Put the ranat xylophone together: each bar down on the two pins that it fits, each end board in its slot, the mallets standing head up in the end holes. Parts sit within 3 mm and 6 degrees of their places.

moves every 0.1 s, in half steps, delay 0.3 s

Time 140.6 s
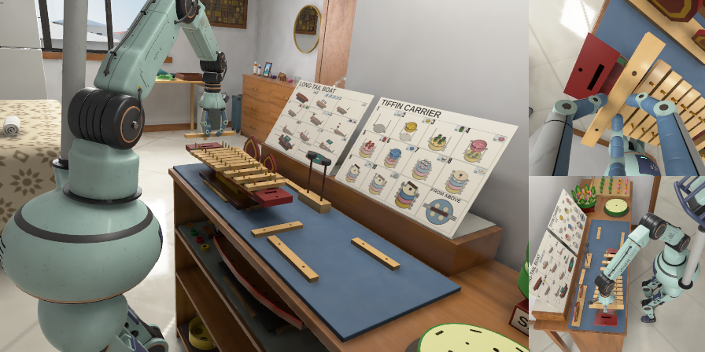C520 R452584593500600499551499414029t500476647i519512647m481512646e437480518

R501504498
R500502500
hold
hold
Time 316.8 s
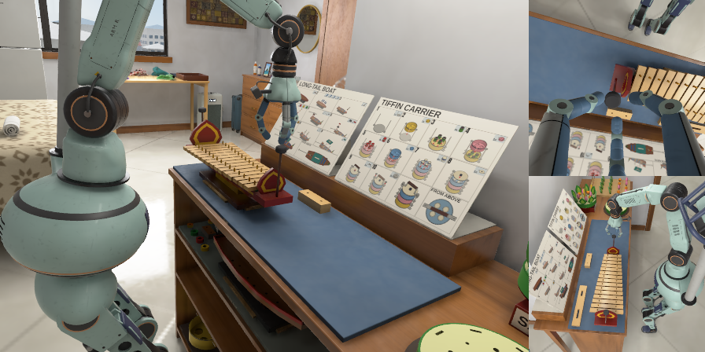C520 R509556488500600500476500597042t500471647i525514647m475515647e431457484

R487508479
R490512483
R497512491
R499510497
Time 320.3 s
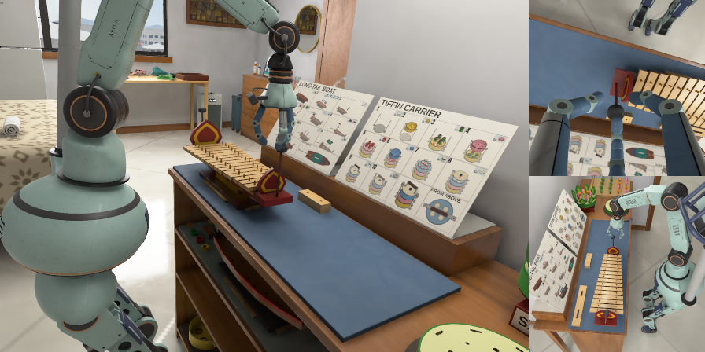C520 R508560486500600501475500597042t500471647i525514647m475515647e431457483

hold
R500500500
R500494500m498501501
R502488501
R502486504m500500499
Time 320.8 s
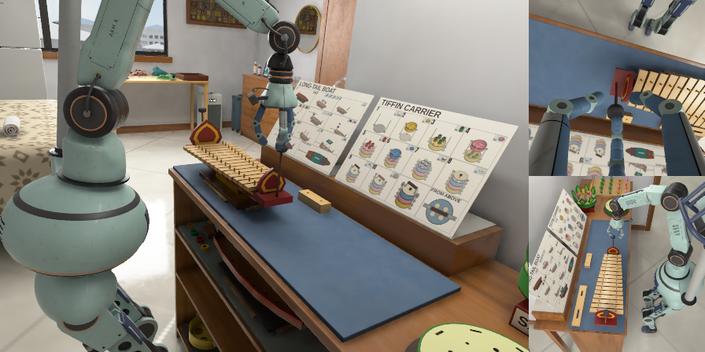C520 R508560486500600501475500597041t500471647i525514647m476514647e431457483

R507488507
R510490510m501499499
R513494513
R511498512
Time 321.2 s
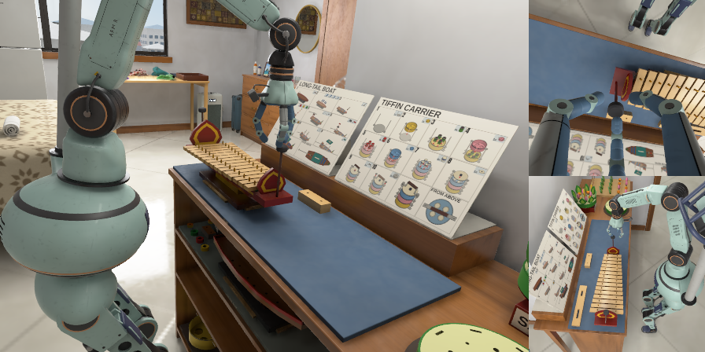C520 R508557486500600500476500597042t500471647i525514647m474515647e431456483

R507498507
hold
hold
R500502500
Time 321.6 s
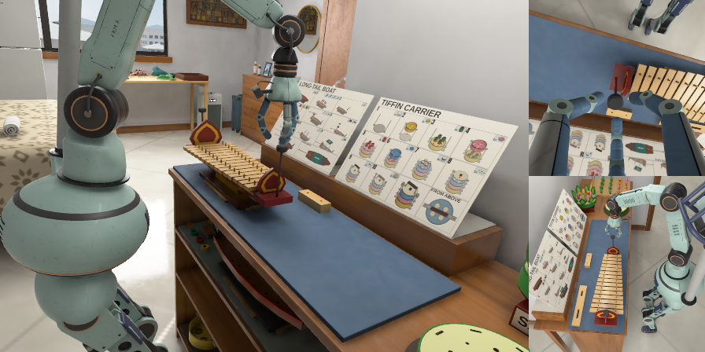C520 R510556489500600500475500597042t500471647i525514647m475514646e432457484

hold
hold
hold
R480488494
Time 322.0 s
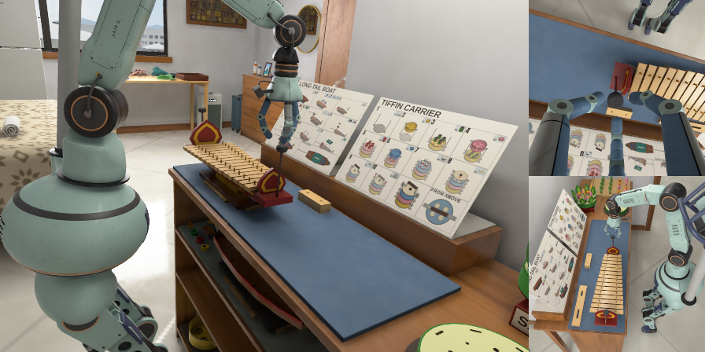C520 R511556489500600500476500597042t500471647i525514647m475514646e432457484

R456476487
R433474481
R419478477
R413482475
R410484473
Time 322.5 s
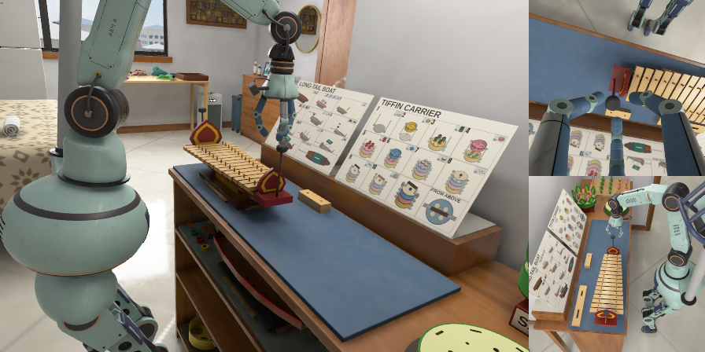C520 R504553487500600500476500597042t500471647i525514647m475514646e423454483

R411486474
R415490476
R425496478
R442500482
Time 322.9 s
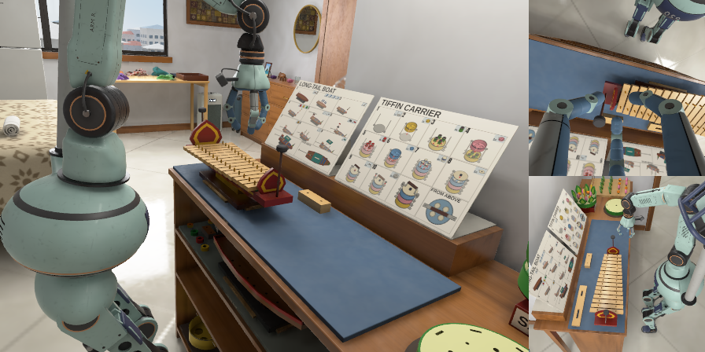C520 R485549481501600501476500597041t500471647i525514647m475514646e403451482

R468500490
hold
hold
hold
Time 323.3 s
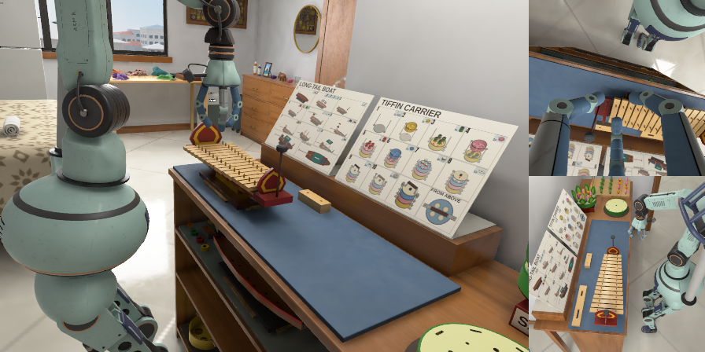C520 R470548477501600501476500597041t500471647i525514647m475514646e390452483

R495494525500504500500
R487488554500508500500
R483488578500512500500
R482494594500514500500
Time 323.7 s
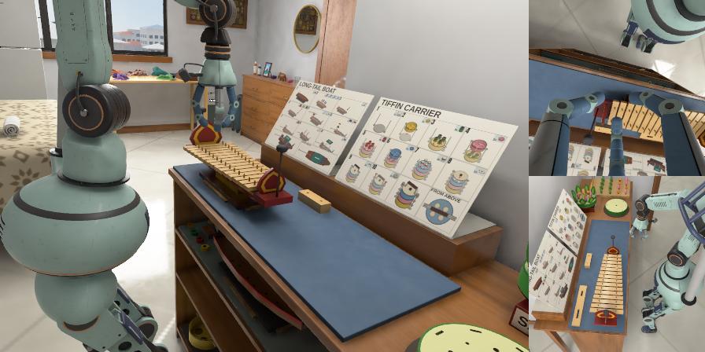C520 R470548478500600500476500597041t500471647i525514647m475514646e389452482

R481500603502514501500
R480502605502516501500
R479504602502516501500
R479506602504514501500
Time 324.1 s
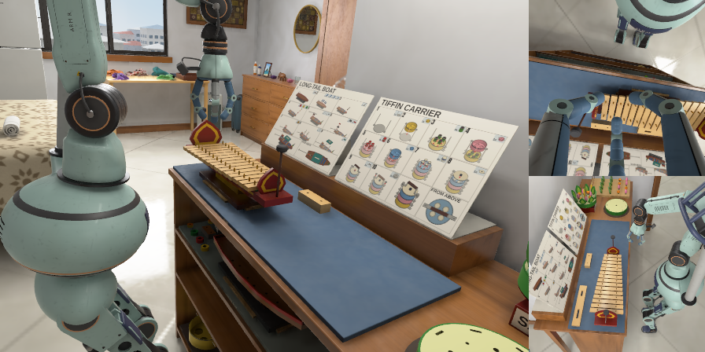C520 R466546496500600499485501599041t500471647i525514647m475514646e388452475

R480506605504514501500
R479504602502516501500
R480504605502516501500
R481506603504514501500
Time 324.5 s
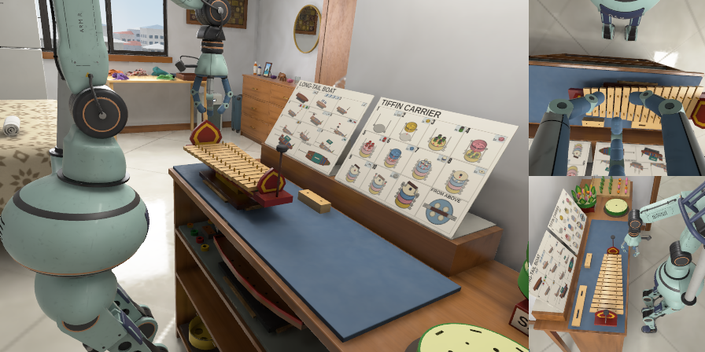C520 R461547518500600499496501600041t500471647i525514647m475514646e397451473

R479506602504514501500
R478506604502516501500
R478506604502516501500
R479506602504516501500
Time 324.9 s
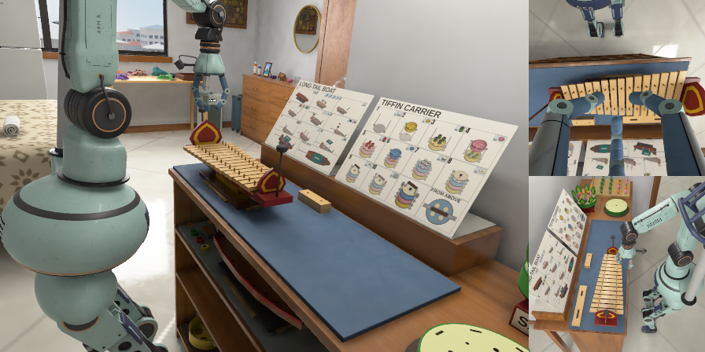C520 R457548540500600499507501600041t500471647i525514647m475514646e408451480

R481506603504516501500
R481506603502514501500
R481506603502514501500
R479506602502516501500
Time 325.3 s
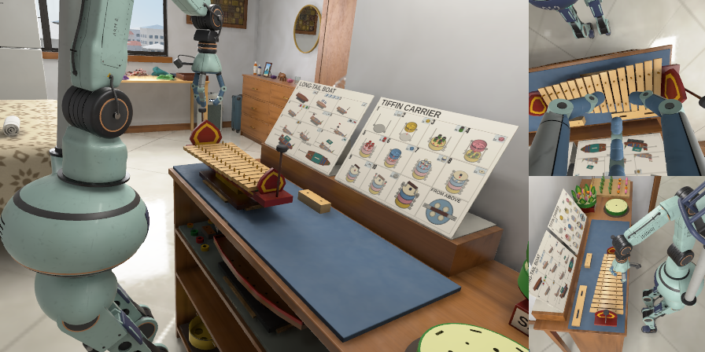C520 R452549560500600499518501598041t500471647i525514647m475514646e414453490

R479506602503516499500
R479508602503514499500
R480512600502514501500
R482516594502514501500
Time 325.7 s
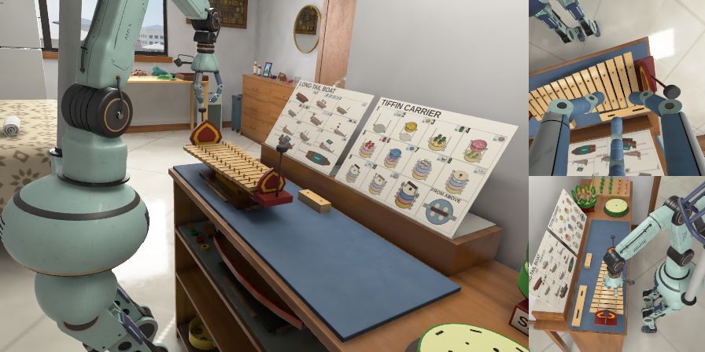C520 R447550585500600499531501595041t500471647i525514647m475514646e420460510

R486518570503510499500
R491520542503506499500
R497514519
R500508507
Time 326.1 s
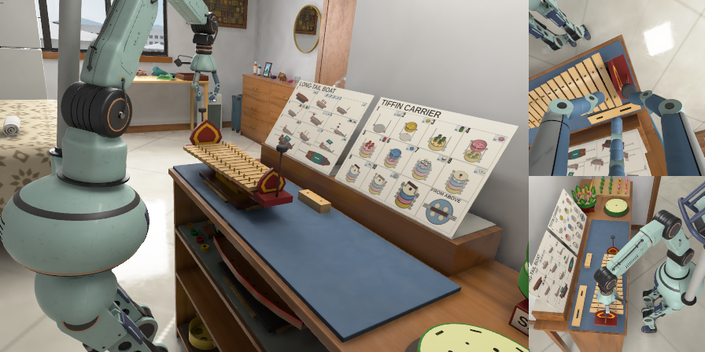C520 R443553605500600499540501592041t500471647i525514647m475514646e421468526

R502506501
R500506500
hold
hold
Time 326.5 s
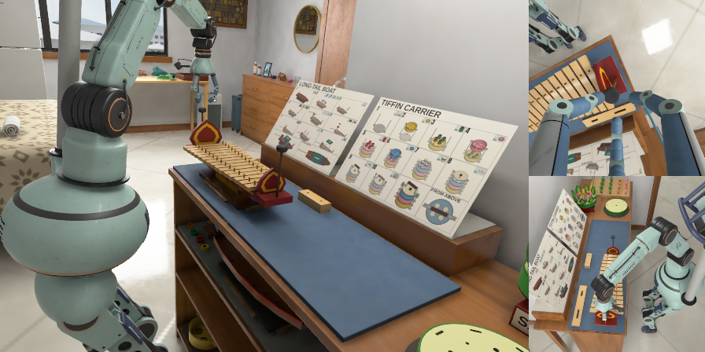C520 R442555609500600500542500591041t500471647i525514647m475514646e421470529

hold
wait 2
R487502491
R472504484
R470508484
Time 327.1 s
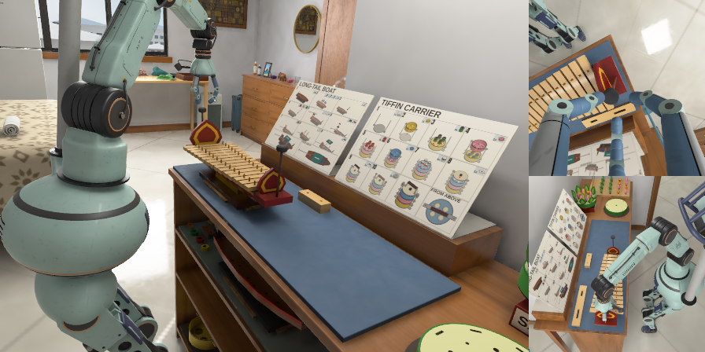C520 R442556609500600500542500591041t500471647i525514647m475514646e421470529

R477516487
R487514494
R497510498
R500508500
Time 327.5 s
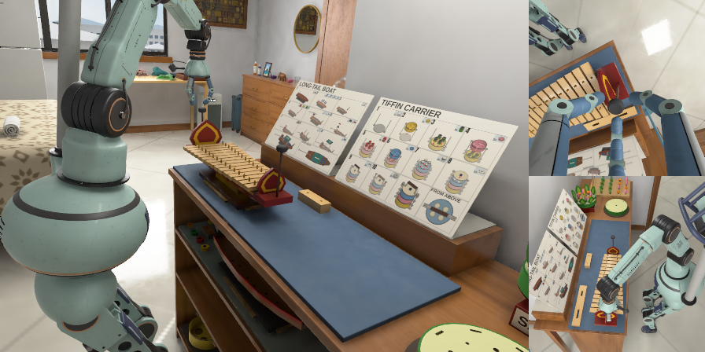C520 R436558606500600500542500591041t500471647i525514647m475514646e419467526

R500510500
hold
hold
R502504504m499501501
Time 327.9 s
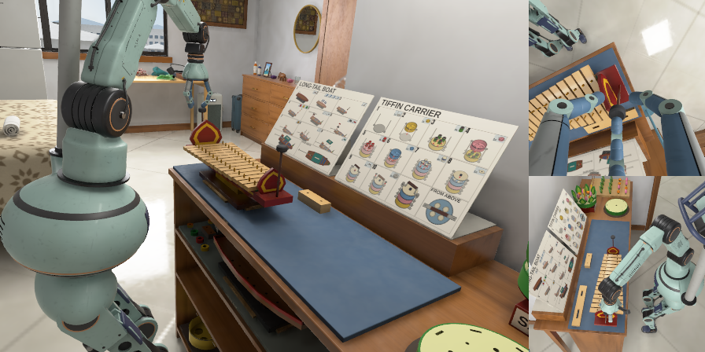C520 R436560606500600500542500591041t500471647i525514647m476514646e419468526

R503504509
R503504509m498501502
R503504509
R503504509m497501502
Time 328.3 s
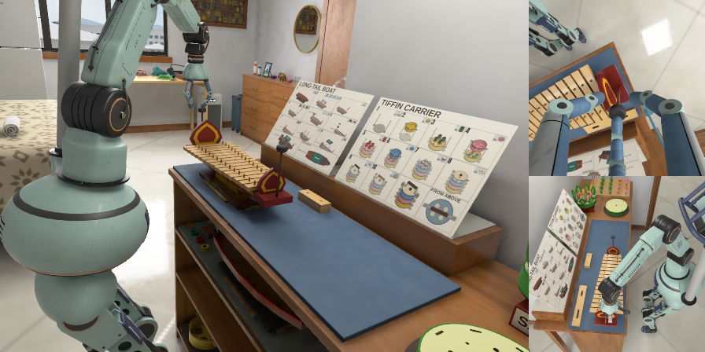C520 R436560607500600500542500591040t500471647i525514647m477514646e419468527

R504504508
R502504504m496502502
hold
hold
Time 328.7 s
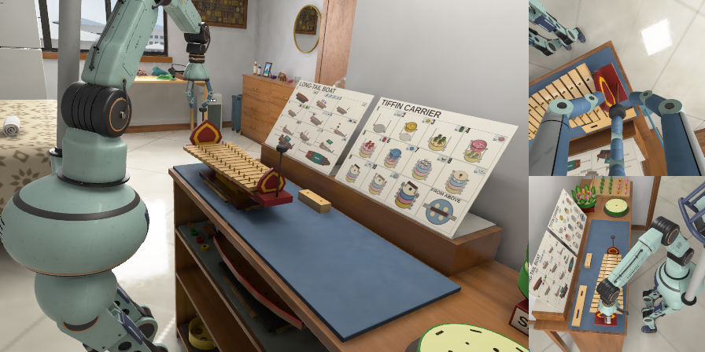C520 R437560609500600500542499591040t500471647i525514647m476513646e419469528

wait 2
R500502500
R500498500m497503501
R504490501
R512482501
R519484501m501499499
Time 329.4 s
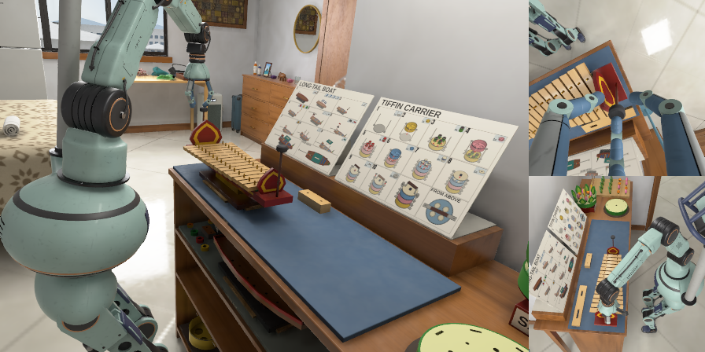C520 R437560609500600500542500591042t500471647i525514647m475514647e419469528

R521492502m502498499
R515498503
hold
R500500500
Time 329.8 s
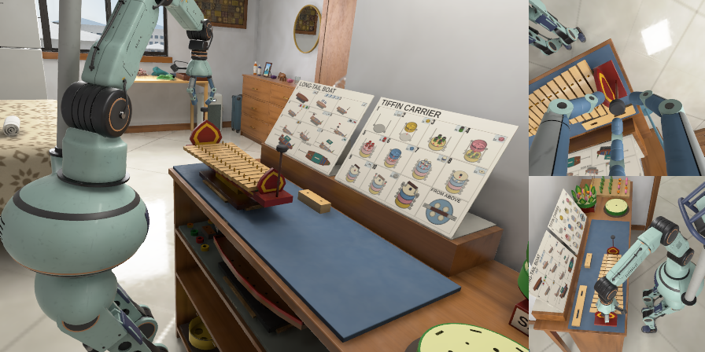C520 R440557609500600500542500591043t500471647i525514647m473516647e421469528

hold
hold
hold
R486488485
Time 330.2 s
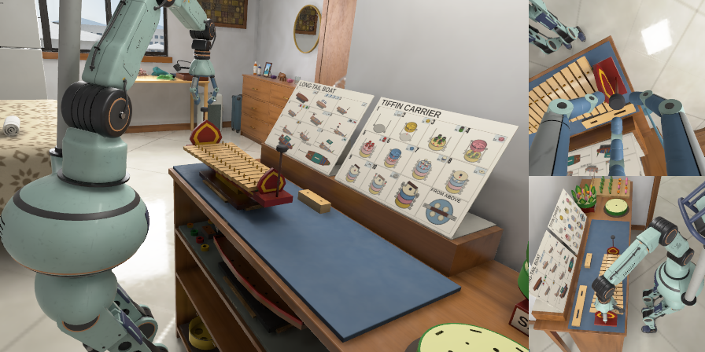C520 R441557609500600500542500591042t500471647i525514647m475515647e421470528

R468476469
R450472452
R438476441
R433480438
